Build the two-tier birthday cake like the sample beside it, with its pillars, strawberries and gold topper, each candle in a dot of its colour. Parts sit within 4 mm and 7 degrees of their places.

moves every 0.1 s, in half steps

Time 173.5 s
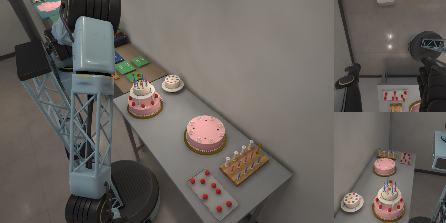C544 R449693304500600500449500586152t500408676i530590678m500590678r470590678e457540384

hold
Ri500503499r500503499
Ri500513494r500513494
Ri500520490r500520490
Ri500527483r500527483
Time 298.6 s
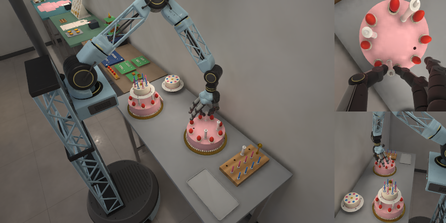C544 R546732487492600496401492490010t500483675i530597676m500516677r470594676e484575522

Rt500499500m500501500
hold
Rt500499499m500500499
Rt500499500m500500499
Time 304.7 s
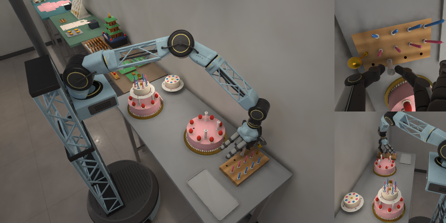C544 R590745431492600497407492465023t500475676i530624657m500521678r470625657e510614480

Rt500506500m500494500
Rt500506500m500494500
Rt500506500m500494500
Rt500506500m500494500
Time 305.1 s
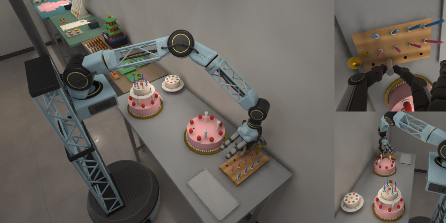C544 R590745431492600497407492465012t500481677i530625657m500516679r470625657e510614480

Rt500503499m500496498
Rt500506497i500496504m500489495r500497502
Rt500510495i500493506m500483492r500493506
Rt500511495i500493506m500482492r500493506
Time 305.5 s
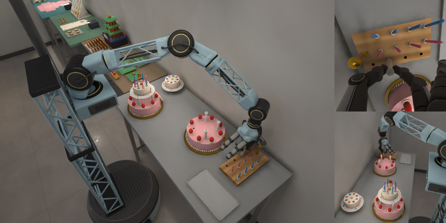C544 R590745431492600497407492465009t500482676i530620661m500514678r470620661e510614480

R500496500t500512495i500492506m500482492r500492506
R500484500i500492506r500492506
R497466500i500492506r500492506
R489442507500498500500t500511496i500492505r500492505
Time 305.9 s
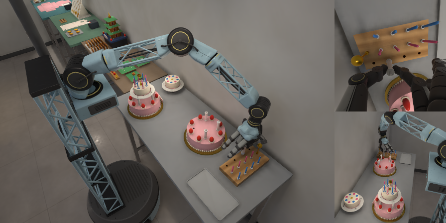C544 R590740431492600497407492465009t500482676i530611668m500514678r470611668e510612480

R475426516i500492505r500492505e482428519
R451424533i500493504e470406538
R427436545i500493504r500494503e461400550
R412452558e456404560
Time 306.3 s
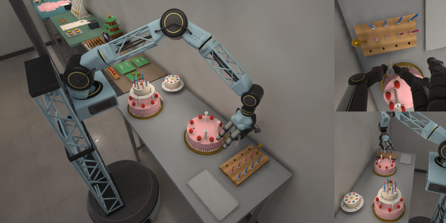C544 R579727438493600497407492464009t500482676i530602673m500514678r470602673e504594487

R406460561i500495502r500495502
R405468560i500496502r500495502
R405474560i500496501r500495502
R404480562i500496501r500496502
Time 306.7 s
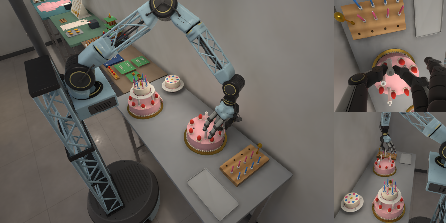C544 R560721450493600497407493464009t500482676i530596676m500514678r470596675e494577498

R402482563
R401486562
R402490563e447444535
R402498563
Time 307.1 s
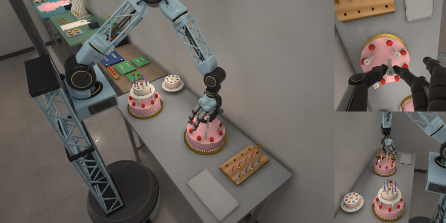C544 R541718463493600497407492464009t500482676i530594676m500514678r470595676e483564507

R406504561
R419514551
R439522539
R466526521
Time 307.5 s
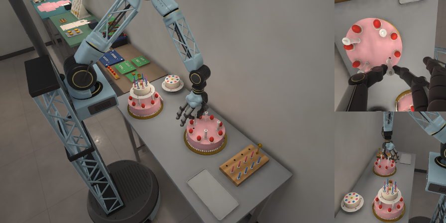C544 R526721472493600497407492464009t500482676i530594676m500514678r470595676e476558512

R485522509
R498514503
R500506500
hold
hold
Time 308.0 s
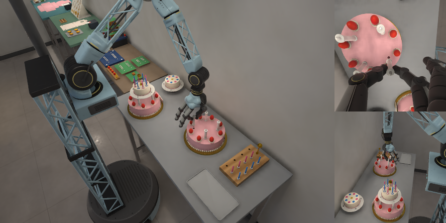C544 R525724473492600497407492464009t500482676i530594676m500514678r470595676e477559513

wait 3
R498502499
R497506498500500497500
R497510498
R498510499
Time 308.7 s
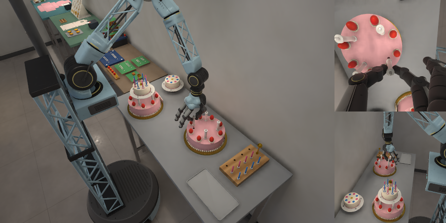C544 R525725472493600497407493464009t500482676i530594676m500514678r470595676e477559512

R500512500
R502512501
R500512500
R500510500
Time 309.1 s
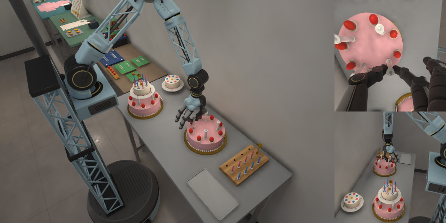C544 R525727472493600497407493464009t500482676i530594676m500514678r470595676e479561512

R500510500
R500510500
R500512500
R500512500
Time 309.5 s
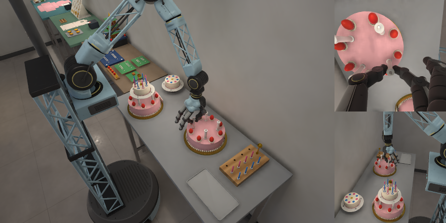C544 R525730472493600497407493464009t500482676i530594676m500514678r470595676e480563511

R500512500
R500510500
R498508499
hold
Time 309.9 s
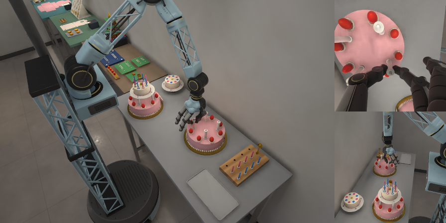C544 R525732472493600497407493464009t500482676i530594676m500514678r470595676e481564511

hold
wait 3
Rt500506498m500490496
Rt500501500m500499500
Rt500499500m500501500
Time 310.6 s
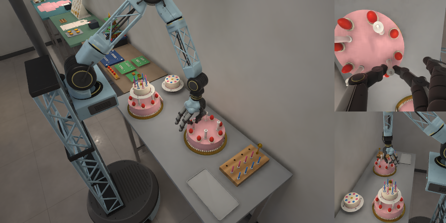C544 R525732472493600497407493464011t500482676i530594676m500516679r470595676e481564511

hold
Rt500499499m500500499
Rt500499500i500502499m500501500r500502499
Rt500495500i500506498m500506500r500506497
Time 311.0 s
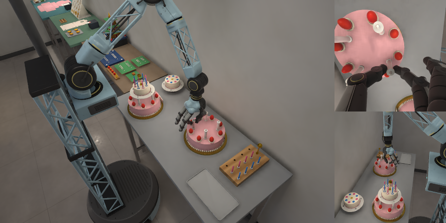C544 R525732472493600497407493464014t500480676i530595675m500517678r470595676e481564511

Rt500491500i500517491m500509500r500516491
Rt500489500i500520489m500511500r500517490
Rt500490500i500519488m500509500r500516490
Rt500494500i500513490r500513491
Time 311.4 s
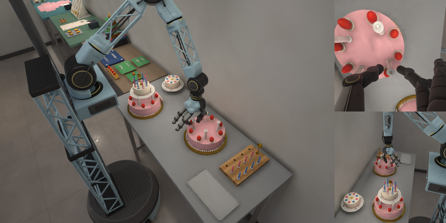C544 R525732472493600497407493464034t500470676i530616664m500528678r470612666e481564511

Ri500508493r500511492
Ri500505496r500508494
hold
hold
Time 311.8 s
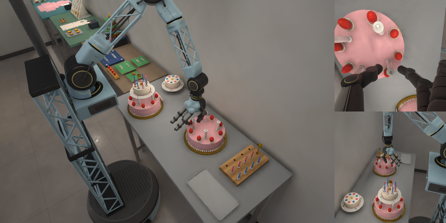C544 R525732472493600497407493464040t500467676i530623659m500530678r470623658e481564511

Rr500502498
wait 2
R500492500
R500476500
R499458504
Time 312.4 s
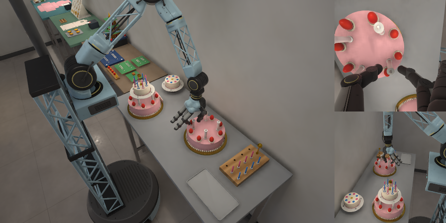C544 R525731472493600497407493464040t500467676i530625657m500530678r470623659e480563511

R497442508500502500500
R492442529500508500500
R484456563500518500500
R476476596500526500500e448482563
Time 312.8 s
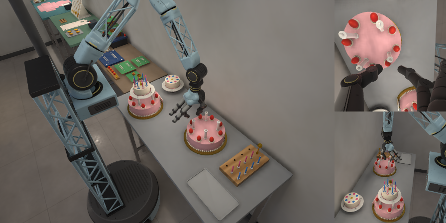C544 R523719478494600498405493470040t500467676i530625657m500530678r470623659e472556517

R472490610498532499500e449490569
R471496612500532500500
R472498610500532500500
R472502610501532498500
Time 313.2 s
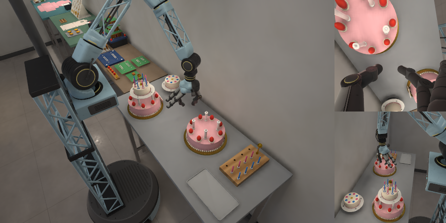C544 R518718500494600499401494492040t500467676i530625657m500530678r470623659e461555531

R471504612501532498500
R471504612501532498500
R472506610500532500500
R471508612500532500500
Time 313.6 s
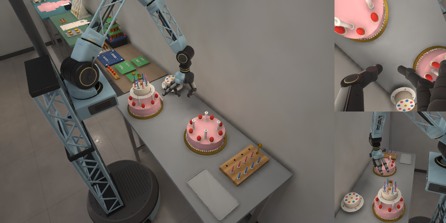C544 R512719523495600500401495515040t500467676i530625657m500530678r470623659e450557545

R471510612501532498500
R472510610501532498500
R471512609501532498500
R472512610501530498500
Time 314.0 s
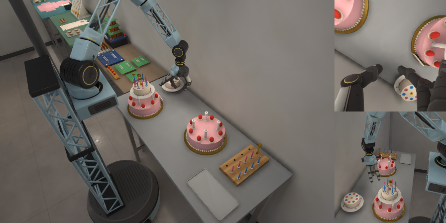C544 R506721545496600501407496537040t500467676i530625657m500530678r470623659e438561557

R472512610500530497500e443526550
R471514609498532499500
R471516609500532500500
R472520610501532498500
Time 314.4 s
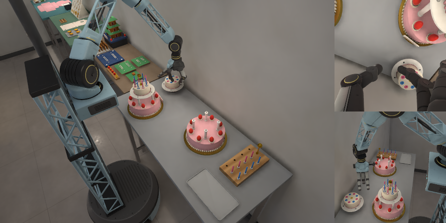C544 R500724567497600501418497557040t500467676i530625657m500530678r470623659e426568568

R473520609501532498500
R472522607501532498500
R473526606501530498500
R475530597500526497500
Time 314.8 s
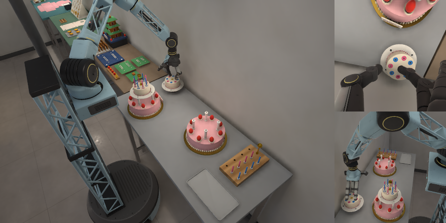C544 R495728589498600501432498573040t500467676i530625657m500530678r470623659e415577578

R480532578501522498500
R486530550501516498500
R494526523
R501516506
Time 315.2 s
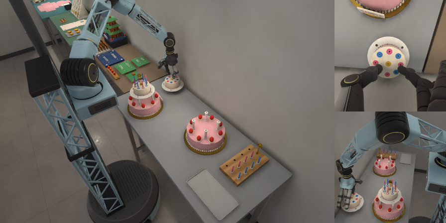C544 R492734601499600501441499581040t500467676i530625657m500530678r470623659e410586584

R501508498
R501502498
hold
hold
hold
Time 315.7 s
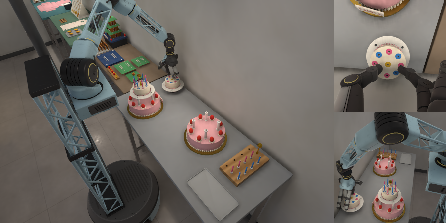C544 R492735601499600502441498581040t500467676i530625657m500530678r470623659e411586584

Rt500497501i500498501m500503501r500501499
Rt500483505i500491507m500518504r500493505
Rt500461505i500479514m500533504r500481513
Rt500447500i500473517m500549500r500479514
Rt500456496i500476514m500543496r500479511
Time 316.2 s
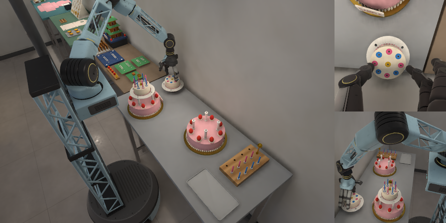C544 R492735601499600502441498581106t500434682i530605670m500563683r470602674e411586584

Rt500474494m500527495r500489504
Rt500488495i500493503
hold
Rr500502498
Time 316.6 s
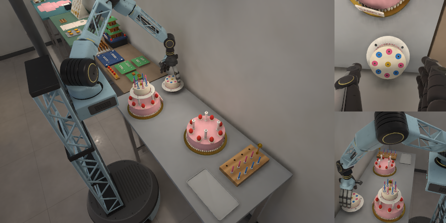C544 R492735601499600502441498581152t500409677i530591678m500590679r470590679e411586584

R502506497t500502499i500496500m500497499r500497499
R503518492t500506500i500493500m500494500r500493500
R505534491t500509500i500491500m500491500r500491500
R502548494t500505500i500501500m500501500r500501500
